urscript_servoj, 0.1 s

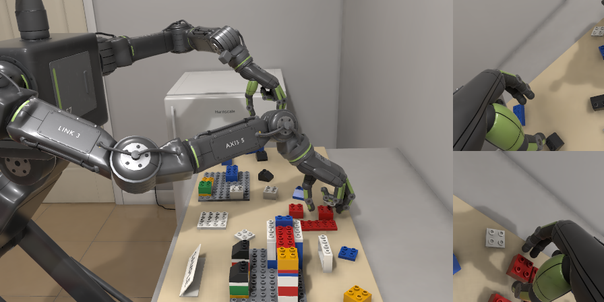R joints 64 0 -49 50 26 -66 31, 691 -14 841, 0 2 -100, 99 12 0, 44, tips 15 17 124, 24 76 125, 6 76 125, -10 40 66, -22 39 59. L joints 96 63 -91 115 63 -70 57, 520 267 971, 1 0 -100, -100 -1 -1, 52, tips 15 -13 124, 24 -80 125, 6 -80 126, -10 -40 66, -21 -39 59. Torso joints 379. Base. Camera 680 -878 1312, -22 91 -36, 98 22 -5
servoj([1.1138, 0.0050, -0.8561, 0.8708, 0.4492, -1.1511, 0.5476]) # right
rq_move(138) # right
set_thumb([0.015, 0.017, 0.124]) # right
set_index([0.024, 0.076, 0.125]) # right
set_middle([0.006, 0.076, 0.125]) # right
set_ring([-0.010, 0.040, 0.066]) # right
set_little([-0.022, 0.039, 0.059]) # right
servoj([1.6720, 1.1067, -1.5815, 2.0004, 1.1007, -1.2285, 0.9896]) # left
rq_move(117) # left
set_thumb([0.015, -0.013, 0.124]) # left
set_index([0.024, -0.080, 0.125]) # left
set_middle([0.006, -0.080, 0.126]) # left
set_ring([-0.010, -0.040, 0.066]) # left
set_little([-0.021, -0.039, 0.059]) # left
set_torso([0.379])
set_base([0.000, 0.000, 0.0000])

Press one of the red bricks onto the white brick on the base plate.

servoj([1.1282, 0.0185, -0.9212, 0.8567, 0.4930, -1.1191, 0.5763]) # right
rq_move(156) # right
set_thumb([0.015, 0.021, 0.124]) # right
set_index([0.024, 0.072, 0.125]) # right
set_middle([0.006, 0.071, 0.125]) # right
set_little([-0.021, 0.039, 0.059]) # right
servoj([1.6733, 1.1070, -1.5807, 2.0009, 1.1021, -1.2299, 0.9891]) # left
set_index([0.024, -0.081, 0.125]) # left
set_base([0.000, 0.000, -0.0002])
